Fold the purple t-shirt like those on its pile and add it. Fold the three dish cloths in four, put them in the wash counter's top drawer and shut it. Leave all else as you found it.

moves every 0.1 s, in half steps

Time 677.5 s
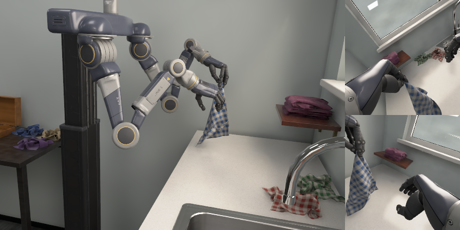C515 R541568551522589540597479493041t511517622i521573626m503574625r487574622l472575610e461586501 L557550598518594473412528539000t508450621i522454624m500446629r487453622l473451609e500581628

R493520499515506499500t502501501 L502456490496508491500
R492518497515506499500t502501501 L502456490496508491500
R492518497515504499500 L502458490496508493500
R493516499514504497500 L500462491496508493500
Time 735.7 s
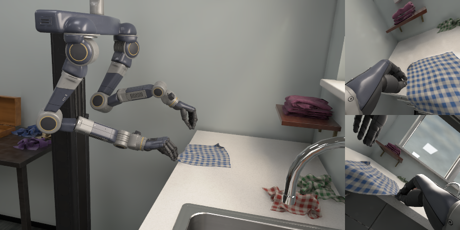C515 R507626558570571497571430491000t517544625i522551626m508549626r487547621l472549610e383585538 L527605604525596487406521474000t515456624i521445626m504450625r487449622l472447609e416584619

L516504519501502497500e541536593
L523502515504504498500e552530584
L530490507500502496500e563524574
L537476498499502494500e572518561
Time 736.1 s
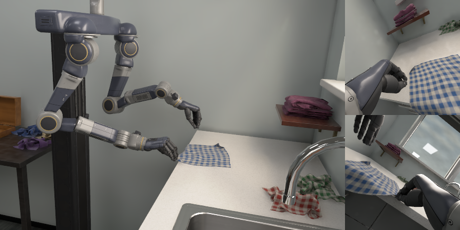C515 R507626558570571497571430491000t517544625i522551626m508549626r487547621l472549610e383585538 L533604607527595487406524475000t515456624i521445626m504450625r487449622l472447609e426591637

L539468490499504494500e578512546
L538472490504506498500
L532482493512510503500
L527490496519512506500e563498507
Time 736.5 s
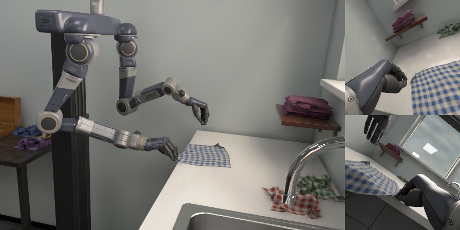C515 R507626558570571497571430491000t517544625i522551626m508549626r487547621l472549610e383585538 L542600605527596491405525482000t515456624i521445626m504450625r487449622l472447609e443593645

L522490491517512507500e555496495
L519486484512512507500e552496488
L516484483510510506500e547494486
L513482480507510505500t500497500e541494484
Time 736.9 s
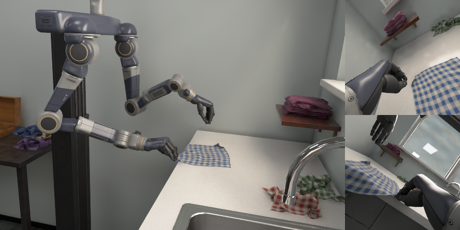C515 R507626558570571497571430491000t517544625i522551626m508549626r487547621l472549610e383585538 L546597602521598498402521492000t515456624i521445626m504450625r487449622l472447609e455592643

L509482482507508505500e535492485
L505486484504508505500t500497499e527494487
L505488487502506504500e519496489
L502492490501504502500e513498491
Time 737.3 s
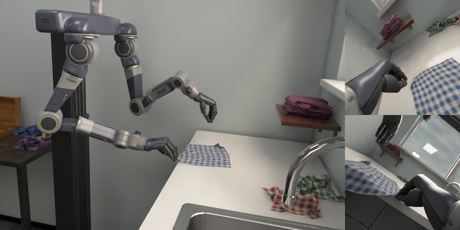C515 R507626558570571497571430491000t517544625i522551626m508549626r487547621l472549610e383585538 L548594598517598500402517498000t516456624i521445626m504450625r487449622l472447609e461591640

L499494494e506498495
hold
hold
hold
L498510496501500502500
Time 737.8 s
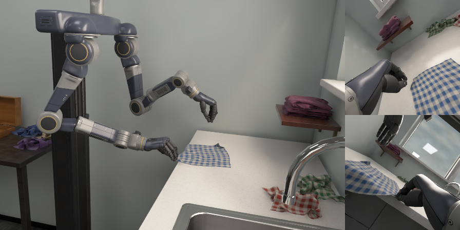C515 R507626558570571497571430491000t517544625i522551626m508549626r487547621l472549610e383585538 L548594598517598500402517498000t516456624i521445626m504450625r487449622l472447609e461590639

L498524492503500501500
L499542489503500501500
L501558488503500501500t499498499
L505562488504500503500
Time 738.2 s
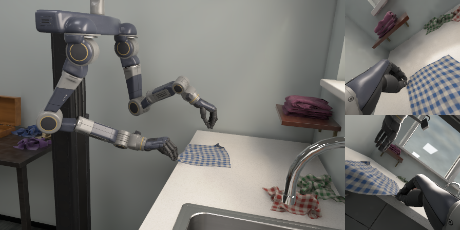C515 R507627558570571497571430491000t517544625i522551626m508549626r487547621l472549610e383585538 L548603596516599502401516499000t515456624i521445626m504450625r487449622l472447609e459591640

L506562490504498503500
L508562494504498503500
L510562497504500503500
L514558502502500504500
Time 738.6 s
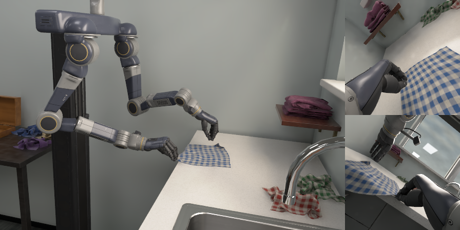C515 R507626558570571497571430491000t517544625i522551626m508549626r487547621l472549610e383585538 L550617594513599505401513499000t515456624i521445626m504450625r487449622l472447609e458591640

L517554507500500504500
L515542513t500497499
L510528511501500502500
L504512507501500502500
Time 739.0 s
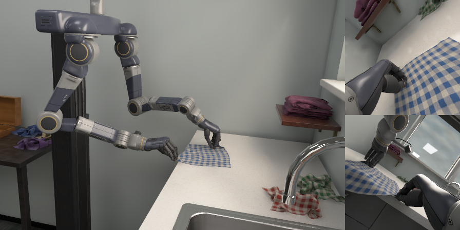C515 R507626558570571497571430491000t517544625i522551626m508549626r487547621l472549610e383585538 L553627596511599506401511499000t515456624i521445626m504450625r487449622l472447609e459591640

hold
hold
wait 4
L499498498
hold
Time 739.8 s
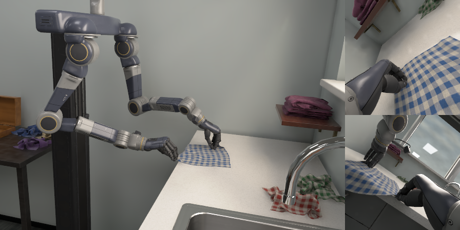C515 R507626558570571497571430491000t517544625i522551626m508549626r487547621l472549610e383585538 L554627596510599506401510499000t515456624i521445626m504450625r487449622l472447609e459591640

hold
hold
L503498505
L507500510499500503500
L515500517
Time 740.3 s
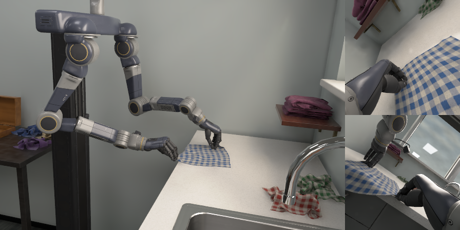C515 R507626558570571497571430491000t517544625i522551626m508549626r487547621l472549610e383585538 L555627597509599506400510499000t515456624i521445626m504450625r487449622l472447609e460591640

L520500522500500504500
L521498525500500504500t501491497i499506498m500503499r500504500l500504500
L521500525500500504500t503476489i499514494m500507497
L523500524500500504500t505465480i498521490m501511495
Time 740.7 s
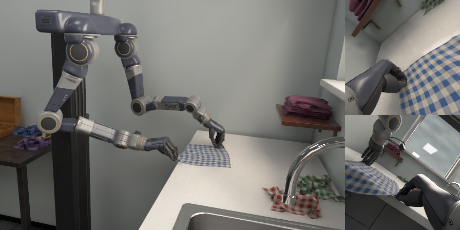C515 R507627558570571497571430491000t517544625i522551626m508549626r487547621l472549610e383585538 L559627602506600506400506499000t515454623i521446626m504451625r487452622l472450609e463590640

L522500523498500505500t505465479i498521489m501510494
L520500523499500507500
L520498523501500506500
L516500519500500504500
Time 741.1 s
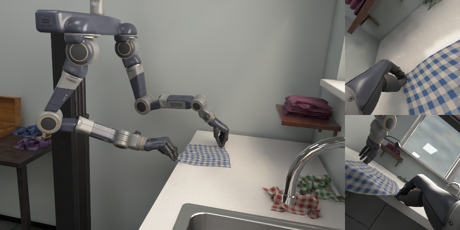C515 R507626558570571497571430491000t517544625i522551626m508549626r487547621l472549610e383585538 L564627607501600505400501499000t517451622i522444626m508451625r487453622l472451609e468588640

L511500513
hold
hold
hold
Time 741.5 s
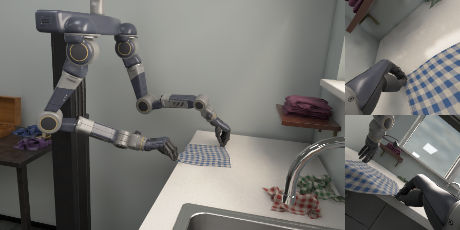C515 R507626558570571497571430491000t517544625i522551626m508549626r487547621l472549610e383585538 L566628609500600505400500499000t517451622i522444626m508451625r487453622l472451609e469588640

hold
hold
hold
hold
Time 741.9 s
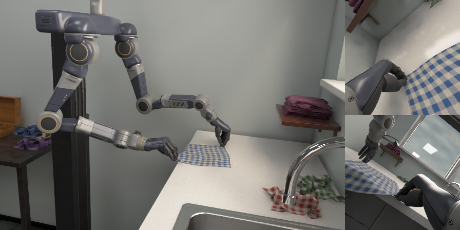C515 R507627558570571497571430491000t517544625i522551626m508549626r487547621l472549610e383585538 L566628609500600505400500499000t517451622i522444626m508451625r487453622l472451609e469588640

hold
hold
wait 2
L498500501
L498504501
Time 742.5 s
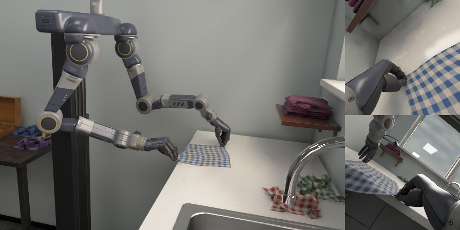C515 R507626558570571497571430491000t517544625i522551626m508549626r487547621l472549610e383585538 L566628609500600505400500499000t517451622i522444626m508451625r487453622l472451609e469588640

L498506501
L498508501
L498508501501500502500
hold
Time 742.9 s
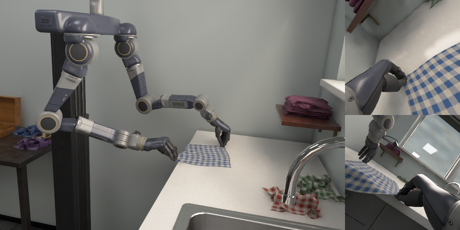C515 R507626558570571497571430491000t517544625i522551626m508549626r487547621l472549610e383585538 L566628609501600505400501499000t517451622i522445626m508451625r487453622l472451609e469588640

hold
L501508497501502502500
L504508494501504502500
L509508487501508502500
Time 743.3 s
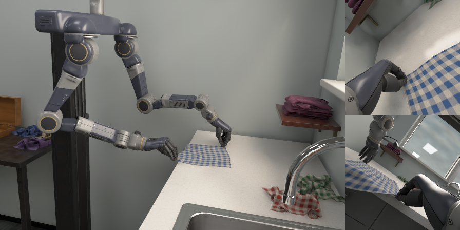C515 R507626558570571497571430491000t517544625i522551626m508549626r487547621l472549610e383585538 L567628608501600505400501500000t517451622i522445626m508451625r487453622l472451609e470587640

L514510482501510502500
L517510480501512502500
L516510479502512504500
L514510478502510504500
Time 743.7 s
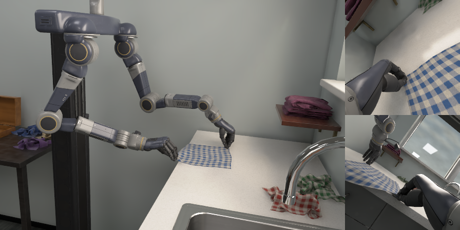C515 R507626558570571497571430491000t517544625i522551626m508549626r487547621l472549610e383585538 L571628604500600505400500508000t517451622i522445626m508451625r487453622l472451609e475585639

L513510476499510503500
L513510476501510502500
L512510479501510502500
L509510482
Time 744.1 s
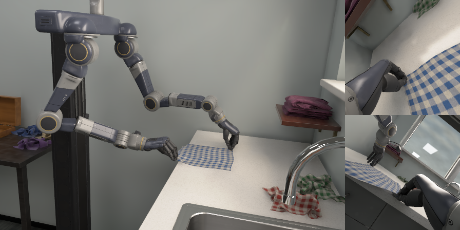C515 R507626558570571497571430491000t517544625i522551626m508549626r487547621l472549610e383585538 L575628600500600505401500515000t517451622i522445626m508451625r487453622l472451609e480583637

L505510487500504500500
hold
L496510497501502502500
L496510500
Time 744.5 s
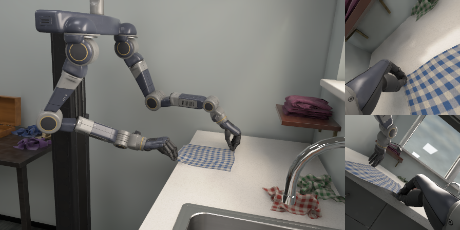C515 R507626558570571497571430491000t517544625i522551626m508549626r487547621l472549610e383585538 L576628598501600505402500517000t517451622i522445626m508451625r487453622l472451609e481582637

hold
hold
L494502501t503473484i498518492m497508496r500497501l499497501
L494492501502500499500t500497496i499501497m497493500r499488501l497487502
L494472501499500494500t499526502i500484500m499475502r499473501l498474501
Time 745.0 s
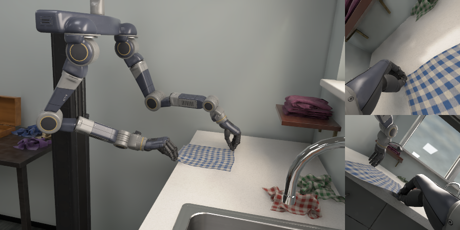C515 R508627558570571497571430491000t517544625i522551626m508549626r487547621l472549610e383585538 L576627598502600505402501517000t516450621i522442625m504448624r487445623l470443611e481582637

L491452504497502490500t500535503i500481500m500471502r500473501l501474500
L484444508497502486500t499533503i499479501m500481500r501484499
L478446513496502482500i499488500m499489499r501490498l502491498
L468454525494504478500l501495499
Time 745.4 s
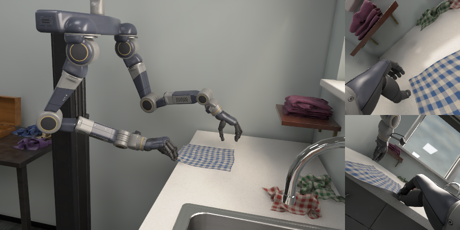C515 R507626558570571497571430491000t517544625i522551626m508549626r487547621l472549610e383585538 L573615600514599502403513519050t515485624i521420626m504421625r487421622l472420610e475586639

L456460537493504477500
L441466547492504475500m500499500
L431470554490506476500
L424474555490506476500
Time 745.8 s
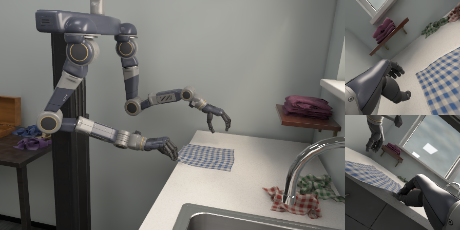C515 R507626558570571497571430491000t517544625i522551626m508549626r487547621l472549610e383585538 L561608610532595495408532521053t515487624i521420625m504419625r487419621l472417610e454592643

L421478552492506475500
L420486546493504477500
L424494535491504478500
L427500524490508476500
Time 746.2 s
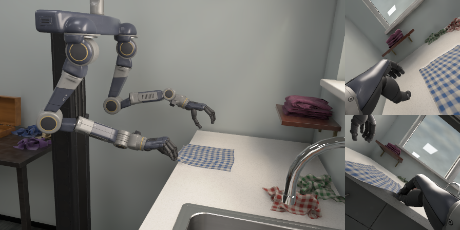C515 R507626558570571497571430491000t517544625i522551626m508549626r487547621l472549610e383585538 L544605619548587487416550522053t515487624i521420625m504419625r487419621l472417610e426591640

L431506518491508473500
L449508514494506478500
L470508510497504488500
L479508503496504493500
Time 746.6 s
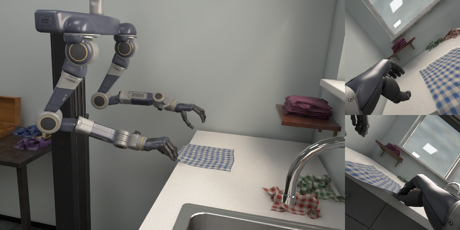C515 R507626558570571497571430491000t517544625i522551626m508549626r487547621l472549610e383585538 L535606621559579482425562523053t515487624i521420625m504419625r487419621l472417610e410586643

L480508501496504493500
L480506501498504492500
L478504500497504490500e483484553
L477506502496502493500e485482556
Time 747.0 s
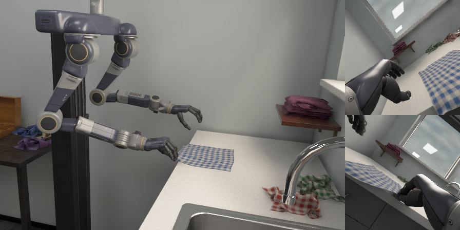C515 R507626558570571497571430491000t517544625i522551626m508549626r487547621l472549610e383585538 L531607621563574478429567523053t515487624i521420625m504419625r487419621l472417610e405582652

L472518507497502495500e477484511
L469520504497504490500e467488451
R499500498 L468514502495504485500e467488427
L467512501495504485500e474488437
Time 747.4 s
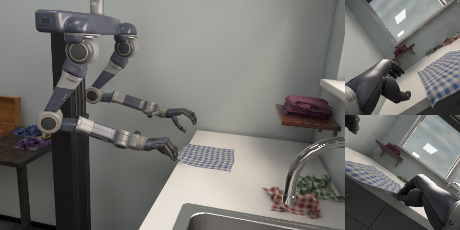C515 R507626558570571497571430491000t517544625i522551626m508549626r487547621l472549610e383585538 L524611622568569475435573523053t515487624i521420625m504419625r487419621l472417610e399579647

L462518499495504485500e480488441
L457526499494506483500e484488445
L462522499495506485500
L472516498497504490500
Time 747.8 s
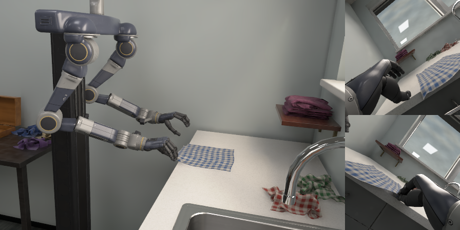C515 R507626558570571497571430491000t517544625i522551626m508549626r487547621l472549610e383585538 L516615622575559470445580522053t515487624i521420625m504419625r487419621l472417610e396577635

L486510498497502495500
L496504500
hold
hold
hold
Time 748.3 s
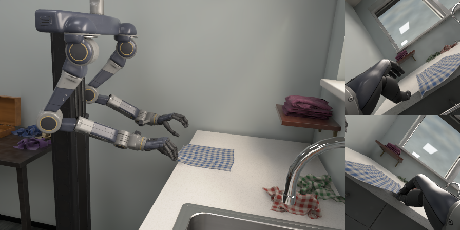C515 R507626558570571497571430491000t517544625i522551626m508549626r487547621l472549610e383585538 L516616622575558469446581522053t515487624i521420625m504419625r487419621l472417610e396577634

hold
R500498500e497506504 L498498501e496504502
Re494512505 Le493510504
R498498501e491518509 Le491516504
Re488522512 Le489520505
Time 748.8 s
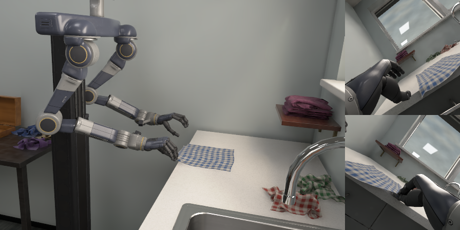C515 R507626558570571497571430491000t517544625i522551626m508549626r487547621l472549610e382587539 L515616622575558469446581522053t515487624i521420625m504419625r487419621l472417610e395579635

Re487526515 Le487524506
Re486530518 L499498498e487526509
Re486530522 Le487528509
Re488530526 Le487530511
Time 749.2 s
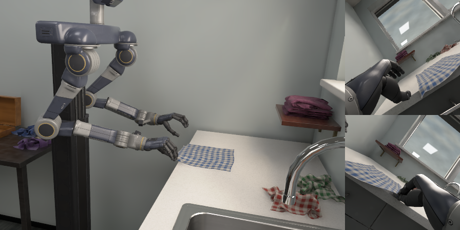C515 R507626558570571496571430491000t517544625i522551626m508549626r487547621l472549610e379593543 L516616622575558469446581522053t515487624i521420625m504419625r487419621l472417610e392584637

Re487530529 L498498501e487530511
Re490530534 Le490532512
Re492528537 Le490530512
Re492522537 Le493526512
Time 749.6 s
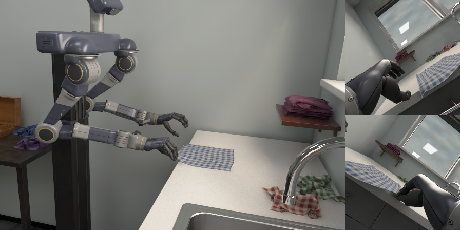C515 R507626558570571496571430491000t517544625i522551626m508549626r487547621l472549610e377600551 L515616622575558469446581522053t515487624i521420625m504419625r487419621l472417610e390591639

R500500500e495518536 L500500500e494522510
Re498514532 Le495520509
Re498510523
hold
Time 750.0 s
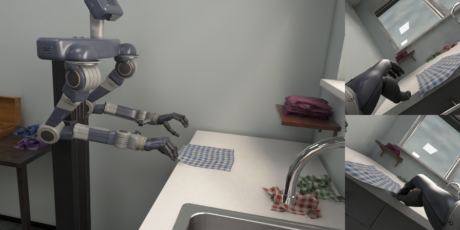C515 R507626559570571497571430491000t517544625i522551626m508549626r487547621l472549610e376603558 L515616622575558469446581522053t515487624i521420625m504419625r487419621l472417610e389595641

R499500498
hold
hold
hold
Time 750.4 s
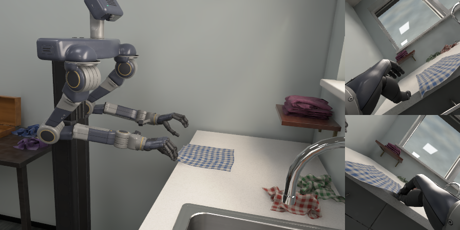C515 R507626558570571497571430491000t517544625i522551626m508549626r487547621l472549610e376603558 L515616622575558469446581522053t515487624i521420625m504419625r487419621l472417610e389595641

hold
L496510497502502499500t500495500i500505500m500505500r500505500l500503500
L494520496503506501500l500509500
L490532494501510502500t500495500i500505500m500505500r500505500l500504500
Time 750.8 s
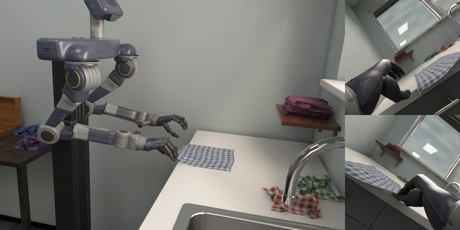C515 R507626558570571497571430491000t517544625i522551626m508549626r487547621l472549610e376603558 L515619621574559467447581524044t515483624i521424626m504424625r487423621l472423610e389596641

L489540492501514502500t500496500i500505500m500505500r500505500l500503499
L490542489502516504500t500496500m500504500l501502499
L492538488502516504500t501500500i500501500m500501500
L494532487502516504500t501493499i500504499m500502499
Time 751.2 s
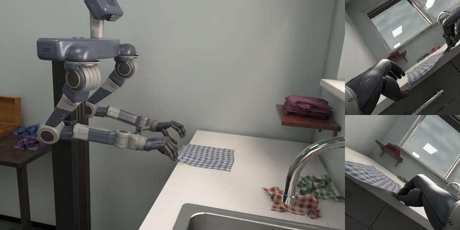C515 R507626558570571497571430491000t517544625i522551626m508549626r487547621l472549610e376603558 L512628618569561460448580531037t515480624i521428625m504428625r487428621l473425609e392598644

L498526487502514504500t500498500i500501500m500501500e517514525
L505518484502510504500t500495500i500503500m500502500
L514512482504504503500t499501500i500499500m500500501
L525510479504500503500i500499500
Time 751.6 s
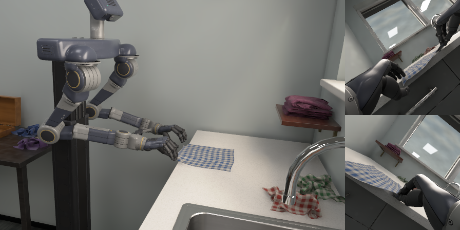C515 R507626558570571496571430491000t517544625i522551626m508549626r487547621l472549610e376603558 L515632615565563457448578536032t515476624i521430625m504429626r487428621l473426609e395601648

L534506479502500504500
L531502482
L521500488501500502500
L511500495
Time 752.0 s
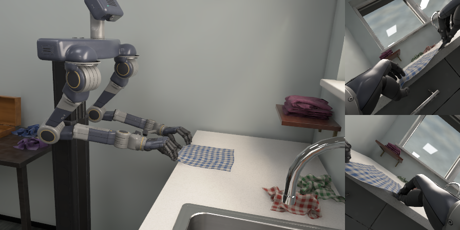C515 R507626558570571497571430491000t517544625i522551626m508549626r487547621l472549610e376603558 L521632611563564457447576536034t515477624i521429625m504429626r487428621l473426609e401605649

hold
hold
hold
Lt500496500i500505500m500506499r500504500l500505500
L497498499
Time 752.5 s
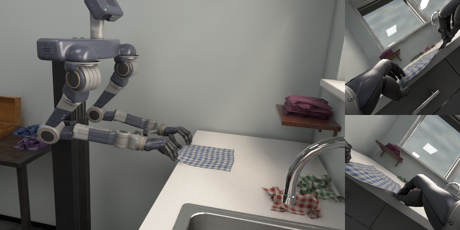C515 R507626558570571497571430491000t517544625i522551626m508549626r487547621l472549610e376603558 L521632612563564457447576536029t515475624i521431625m504432625r487430621l473428609e401605649

Li500505500m500506500r500504500l500505500
Lt500497500i500505500m500505500r500504500l500505500
Li500505500m500505500r500504500
Lt500497501i500505500m500506500r500504500l500504500
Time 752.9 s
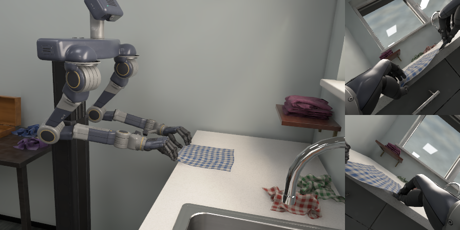C515 R507626558570571497571430491000t517544625i522551626m508549626r487547621l472549610e376603558 L521632611563564457447577536020t515472624i521438625m504436626r487435621l473434609e401605649

Lt500497500i500505500m500506499r500504500l500504500
Lt500496500i500505500m500507499r500504500l500504500
Lt500495500i500505500m500502499r500504500l500504500
Li500506500r500504500l500504500
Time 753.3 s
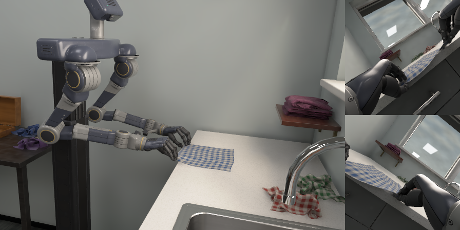C515 R507626558570571497571430491000t517544625i522551626m508549626r487547621l472549610e376603558 L521632611564564457447577536012t515467624i521443626m504438626r487440621l472439609e401605649

Lt500496500i500506500r500504500l500504500
Lt500495500i500507499r500505500l500504500
Lt500495500i500507499r500505500l500504500
Lt500495500i500506498r501500500l500504500
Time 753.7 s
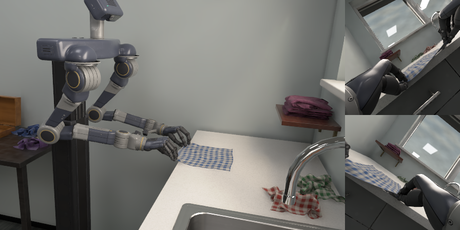C515 R507626558570571497571430491000t517544625i522551626m508549626r487547621l472549610e376603558 L521632611564564457447577536005t515463625i521449626m504438626r487444622l472444609e401605649

Lt500494500l500504500
Lt500493500i500504499l500504500
Lt500491499i500501500l500505500
Lt501488496i499506498m500504499l500501500
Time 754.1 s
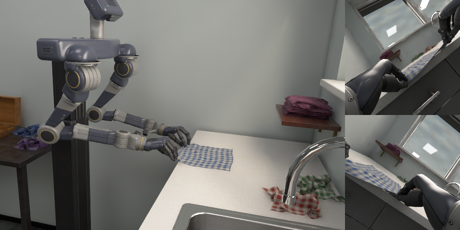C515 R507626558570571497571430491000t517544625i522551626m508549626r487547621l472549610e376603558 L520632611564564457447577536003t515460626i522448626m504438626r488443622l472450609e401605649

Lt503473488i498515494m501509497r500502499l501500500
Lt503475489i498515494
Lt503478490i497514494
Li496514494
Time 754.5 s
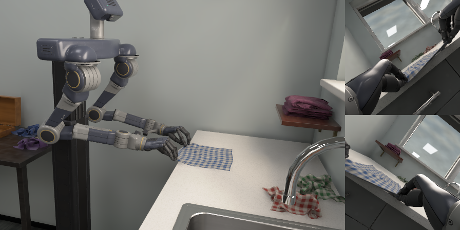C515 R507626558570571497571430491000t517544625i522551626m508549626r487547621l472549610e376603558 L521632611564564457447577536000t512451622i521449626m504439626r488444621l473449609e401605649

L498502501t505483492l500501500
Lt506484493i499515494
L500500500t506485494
L500498500t506484493
Lm500508497
